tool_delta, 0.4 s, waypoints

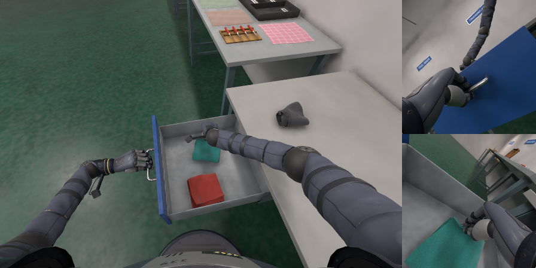R 23 731 508, -2 99 13, -13 -13 98, 0, tips 15 40 125, 21 52 126, 4 53 126, -13 47 121, -28 49 109. L -210 668 313, 75 65 16, -63 76 -15, 0, tips 15 -42 123, 20 -49 124, 4 -48 122, -13 -50 120, -27 -59 109. Base. Head 0 54. Camera 1371, 0 81 59, 100 0 0

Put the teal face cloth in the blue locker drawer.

R502503516500500500501t501516494i499491497m501494498r500500500l500501500 L501498498500500500500t510465480i499520489m500503497r501503499l500502499 B500500500 E500499
